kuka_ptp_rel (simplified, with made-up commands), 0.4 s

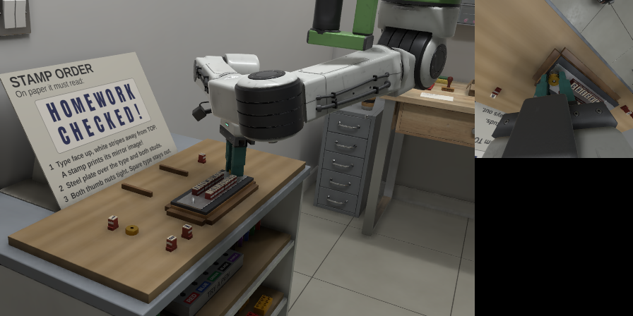R joints -74 82 97 124 -80 -88 80, 654 71 62, 0 0 -100, -76 65 0, 22. Torso joints 374. Base. Camera 184 1010 487, 41 -84 -35, -88 -47 7

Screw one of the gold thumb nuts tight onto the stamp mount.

PTP_REL {A1 -0.03, A2 -0.13, A3 -0.04, A4 -0.02, A5 0.08, A6 -0.09, A7 47.46}
GRIP(12.3)
